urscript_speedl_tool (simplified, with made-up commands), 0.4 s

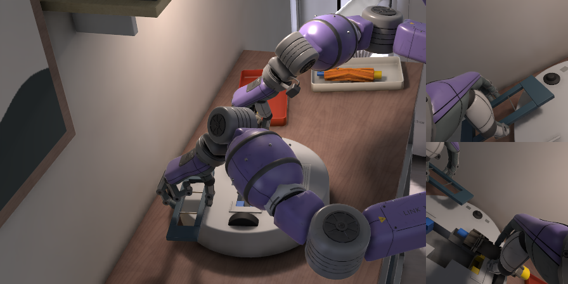R -14 924 1284, -1 100 3, -99 -2 17, 19, tips 15 23 124, 16 69 125, 6 44 63, -10 42 56. L -145 926 1073, 0 100 0, 99 0 -16, 54, tips 15 -12 125, 23 -81 125, 6 -81 125, -11 -43 56. Base. Camera 1064, -6 59 80, 99 11 0

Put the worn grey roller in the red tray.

right: speedl(in_tool([-0.251, 0.017, 0.006, 0.00, 0.00, 0.00]), a=5)
right: rq_move(247)
right: set_thumb([0.000, 0.000, 0.000])
right: set_index([0.000, 0.000, 0.000])
right: set_middle([0.000, 0.000, 0.000])
right: set_ring([0.000, 0.000, 0.000])
left: speedl(in_tool([0.000, 0.000, 0.000, 0.00, 0.00, 0.00]), a=5)
left: rq_move(149)
left: set_thumb([0.000, 0.000, 0.000])
left: set_index([0.000, 0.000, 0.000])
left: set_middle([0.000, 0.000, 0.000])
left: set_ring([0.000, 0.000, 0.000])
set_base([0.000, 0.000, 0.000])
